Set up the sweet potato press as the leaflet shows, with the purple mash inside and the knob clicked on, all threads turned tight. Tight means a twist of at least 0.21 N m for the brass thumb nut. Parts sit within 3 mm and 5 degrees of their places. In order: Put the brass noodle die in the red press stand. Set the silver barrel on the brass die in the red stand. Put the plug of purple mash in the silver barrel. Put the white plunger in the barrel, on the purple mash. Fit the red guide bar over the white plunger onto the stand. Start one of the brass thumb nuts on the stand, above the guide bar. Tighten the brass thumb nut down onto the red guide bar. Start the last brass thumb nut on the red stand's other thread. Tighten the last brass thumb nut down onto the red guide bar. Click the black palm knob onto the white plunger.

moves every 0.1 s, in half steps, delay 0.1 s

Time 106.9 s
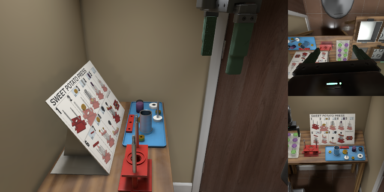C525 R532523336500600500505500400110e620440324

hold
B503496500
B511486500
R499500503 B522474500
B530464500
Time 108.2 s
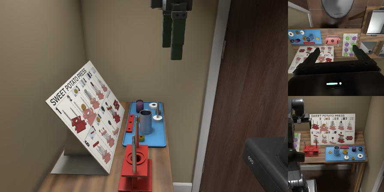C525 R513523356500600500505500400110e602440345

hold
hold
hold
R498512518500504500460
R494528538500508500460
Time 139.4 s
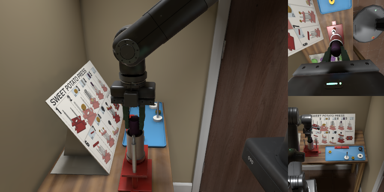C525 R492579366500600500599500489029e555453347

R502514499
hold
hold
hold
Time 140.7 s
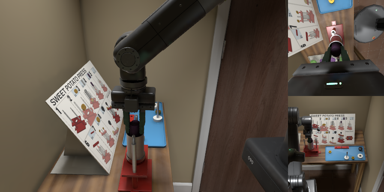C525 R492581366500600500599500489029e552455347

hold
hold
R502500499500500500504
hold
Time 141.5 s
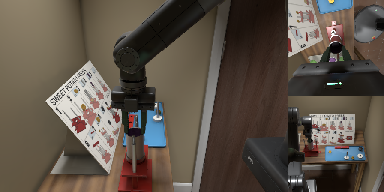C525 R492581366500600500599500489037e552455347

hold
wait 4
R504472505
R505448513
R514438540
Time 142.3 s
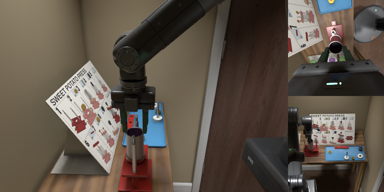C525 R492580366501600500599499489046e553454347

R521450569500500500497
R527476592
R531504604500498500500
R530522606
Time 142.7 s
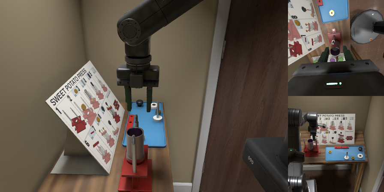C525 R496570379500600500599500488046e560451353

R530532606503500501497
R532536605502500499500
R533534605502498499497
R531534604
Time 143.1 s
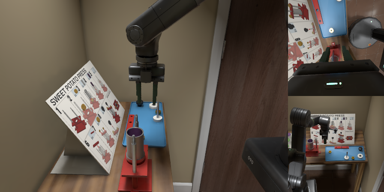C525 R502576402500600499599500489040e557454364

R531534604503500501497
R531534604
R531532604500500500497
R530532602500498500500
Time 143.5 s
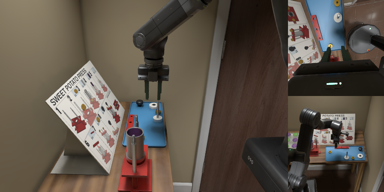C525 R508584425500600500599500490034e554459378

R530534595502498499497
R524534570
R515534544
R506520519
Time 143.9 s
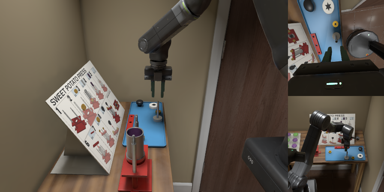C525 R514591444500600500600500491028e552467391

hold
hold
hold
hold
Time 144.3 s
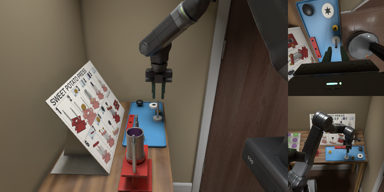C525 R515594447500600500600500491028e551469393

hold
hold
R501498496
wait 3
R503516497
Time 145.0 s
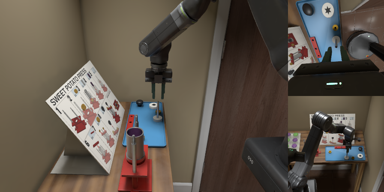C525 R515594446500600500600500491028e551469393

R503534497
R503546497
R501546497
R501544497
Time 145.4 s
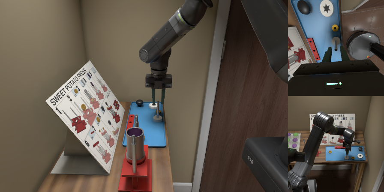C525 R515602446500600500600500491028e549472395

R502536499
R502522499
hold
hold
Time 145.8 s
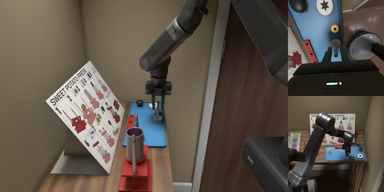C525 R515608446500600500600500491028e546476398

R501496497500500500472
hold
hold
hold
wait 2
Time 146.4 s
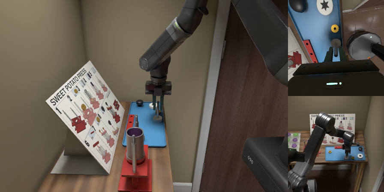C525 R515608446500600500600500491009e546476398

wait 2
R502474499
R501444497
R499414492
R497400480
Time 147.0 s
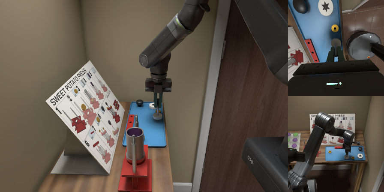C525 R515603446500600500600500491009e548473396

R492398463
R486404448
R483414432500498500500
R479426420
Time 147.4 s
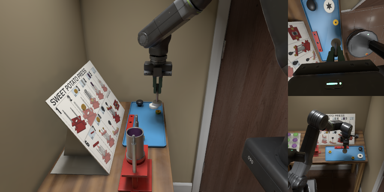C525 R513582439500600500600500491009e556462385

R476438411
R476448405498498501500
R475456401
R473460397
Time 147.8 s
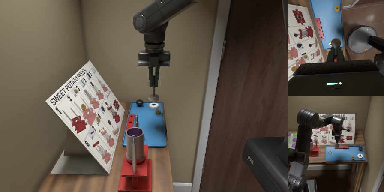C525 R508569421500600500600500492009e562453371

R471462396500498500500
R473464397
R473466397
R473464397498498501500
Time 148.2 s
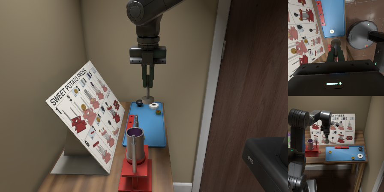C525 R501561399500600501600500493009e566449360

R473466397
R472472400
R475496407500498500500
R479518420
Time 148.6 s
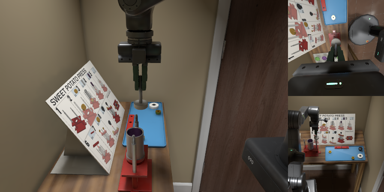C525 R495554378500600500600500494009e569447351

R487536449
R494542477
R500528494
R502510499
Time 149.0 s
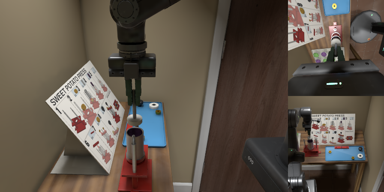C525 R492561366500600500600500495009e565448347

hold
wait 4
R503498501
hold
hold
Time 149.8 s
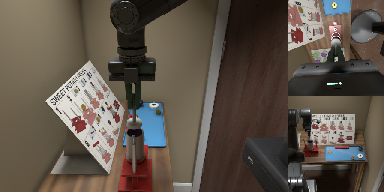C525 R492562366500600500600500495009e564449347

hold
R504512499
R504526499
R502526499
R502516499
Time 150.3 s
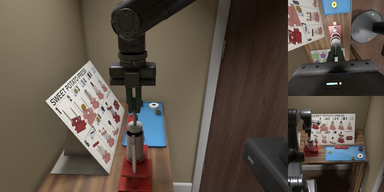C525 R492565366500600500600500495009e563449347

R504516499
R502520499
R502526499
R502532499
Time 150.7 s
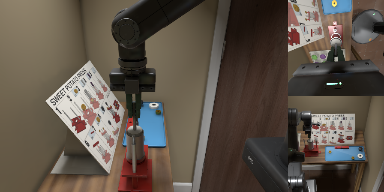C525 R492569366500600500600500495009e560451347

R503534501
R503532501
R503528501
R502522499
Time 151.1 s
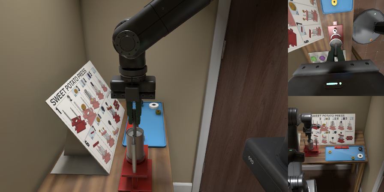C525 R492574366500600500600500495009e557452347

R502516499
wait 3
R503508501500500500513
hold
hold
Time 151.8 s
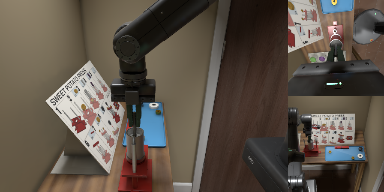C525 R492576366500600500600500495009e556453347

hold
hold
hold
hold
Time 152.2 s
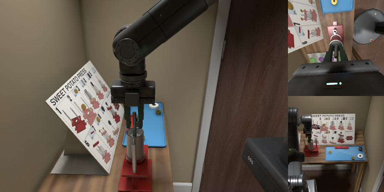C525 R492577366500600500600500495022e555453347

hold
R502472499
R502444499
R503426501
R501428508
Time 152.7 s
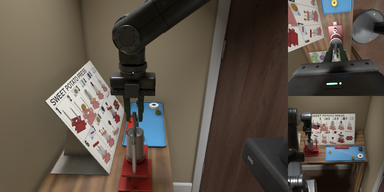C525 R492570366500600500600500495022e559451347

R498458530
R496494556500500500520
R492524581
R489538597
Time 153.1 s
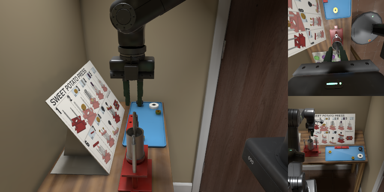C525 R492563372500600500600500495022e563450349

R489544603
R490544603
R490544603
R490544603
